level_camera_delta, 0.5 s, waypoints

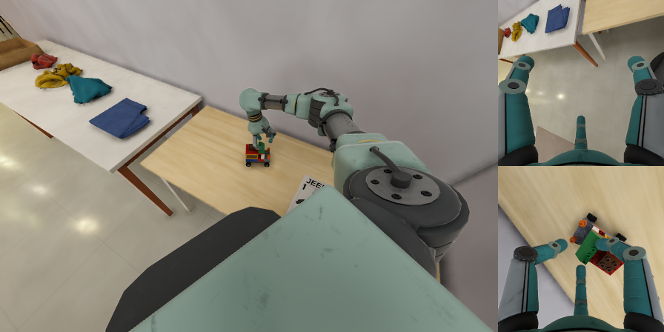R 71 609 571, 28 96 0, -96 28 2, 51, tips 0 -32 147, 30 17 147, -30 17 147. L -564 261 -74, -9 66 74, 99 12 1, 142, tips 0 82 147, 71 -41 147, -71 -41 147. Base. Head -35 55. Camera 757, 0 82 58, 100 0 0

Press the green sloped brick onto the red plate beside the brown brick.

R496501500501500504458t500517498i482490496m518489496 L500500500
